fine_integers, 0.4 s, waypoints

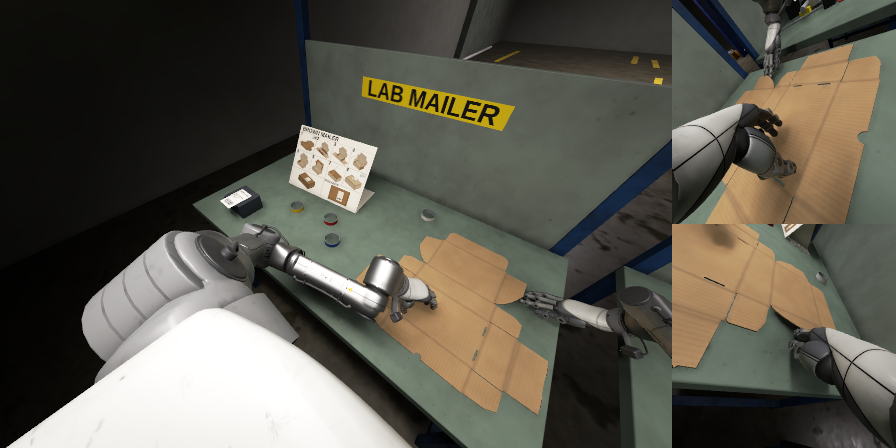R 748 -258 852, -4 -10 -99, 35 93 -11, 38, tips 30 105 101, 28 152 109, 5 166 110, -19 156 105. L 477 93 898, 0 0 -100, -82 57 0, 66, tips 16 -37 136, 26 -124 128, 6 -115 136, -12 -110 130. Base. Camera 115 55 1566, 51 48 -72, 69 -73 0
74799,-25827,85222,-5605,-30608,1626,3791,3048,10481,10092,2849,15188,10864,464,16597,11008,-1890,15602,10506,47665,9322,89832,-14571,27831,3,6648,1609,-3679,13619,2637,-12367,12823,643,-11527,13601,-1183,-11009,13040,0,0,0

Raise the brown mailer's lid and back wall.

74831,-25826,85183,-5603,-30608,1611,3780,3068,10491,10116,2878,15466,10495,470,16607,10996,-1885,15602,10505,47702,9342,89816,-14571,27832,4,4152,2948,-10169,10407,2891,-15374,10534,450,-16504,11057,-1904,-15366,10803,1,7,0
